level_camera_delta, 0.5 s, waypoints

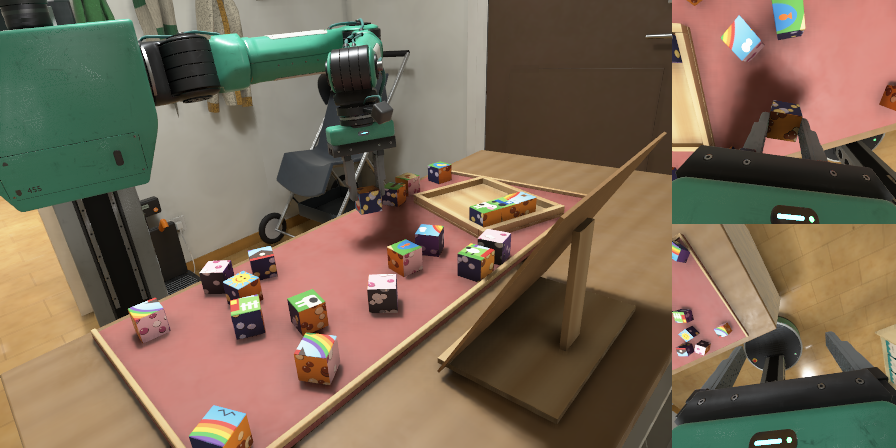R -500 55 372, 0 100 0, -89 0 -46, 110. L 25 284 770, 3 100 -8, -97 1 -22, 39. Base. Camera 385, -4 41 91, 99 11 0

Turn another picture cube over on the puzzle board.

R500499502500500500500 L502497492426502483496
